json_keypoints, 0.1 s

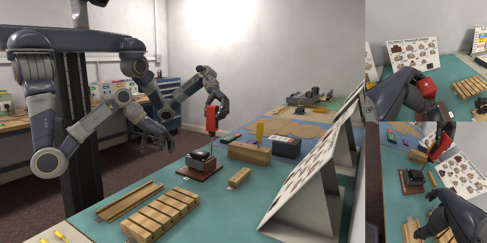R 330 76 143, -1 0 -100, 71 71 0, 88, tips 15 -5 124, 24 98 125, 6 99 126, -10 41 66, -21 39 59. L 445 297 252, 0 -60 -80, -100 3 -3, 36, tips 17 -19 125, 20 -71 125, 4 -69 125, -12 -66 120, -28 -66 109. Base. Camera 934 -541 479, -59 77 -25, 79 61 -2
{"right": {"points": [330.7, 76.1, 262.9, 291.6, 38.1, 143.2, 368.0, 114.2, 142.7], "thumb": [14.6, -4.6, 124.4], "index": [23.8, 97.9, 125.4], "middle": [6.0, 98.7, 125.7], "ring": [-9.9, 40.6, 65.7], "little": [-21.4, 38.8, 59.1]}, "left": {"points": [444.3, 369.0, 347.8, 416.7, 297.5, 251.3, 472.5, 295.7, 252.9], "thumb": [17.1, -18.9, 124.8], "index": [20.2, -70.7, 125.3], "middle": [4.3, -68.8, 124.7], "ring": [-11.9, -66.4, 120.5], "little": [-27.7, -65.8, 109.1]}, "base": [0.0, 0.0, 0.000]}

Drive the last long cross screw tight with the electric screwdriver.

{"right": {"points": [330.4, 76.1, 262.7, 291.2, 38.0, 143.0, 367.7, 114.3, 142.5], "thumb": [14.7, -5.2, 124.4], "index": [23.8, 97.7, 125.4], "middle": [5.9, 98.5, 125.7], "ring": [-10.0, 40.7, 65.7], "little": [-20.8, 38.9, 58.7]}, "left": {"points": [436.8, 370.3, 349.9, 424.4, 296.7, 253.8, 464.8, 299.6, 254.9], "thumb": [7.2, -53.7, 112.8], "index": [20.3, -51.1, 119.6], "middle": [4.5, -59.4, 121.3], "ring": [-11.5, -62.7, 119.4], "little": [-27.5, -66.5, 109.1]}, "base": [0.1, 0.0, 0.000]}
